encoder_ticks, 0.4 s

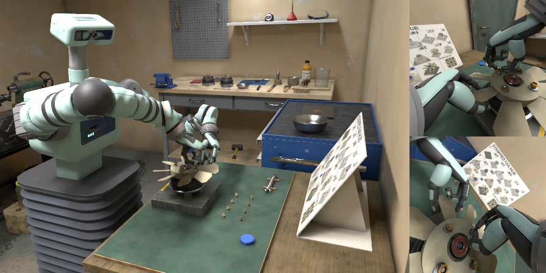R joints 111 42 -96 115 82 -77 118, 467 0 142, 0 0 -100, 98 21 0, 2, tips 15 29 90, 15 49 92, 6 37 53. L joints 38 42 -23 115 92 -78 63, 463 75 120, -26 -59 -76, -92 40 0, 20, tips 13 -17 105, 12 -62 106, 5 -36 62. Torso joints 246. Base. Camera 885 -912 583, -37 87 -32, 93 37 -4
3310,2527,951,3359,2987,1167,3386,2,15,29,90,15,49,92,6,37,53,2483,2523,1790,3351,3094,1160,2759,20,13,-17,105,12,-62,106,5,-36,62,246,0,0,2048

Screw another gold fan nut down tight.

3195,2626,1035,3291,3130,1507,2473,5,15,27,90,15,52,92,6,36,58,2483,2524,1790,3351,3095,1159,2759,17,13,-17,105,12,-59,106,5,-37,61,246,0,0,2048
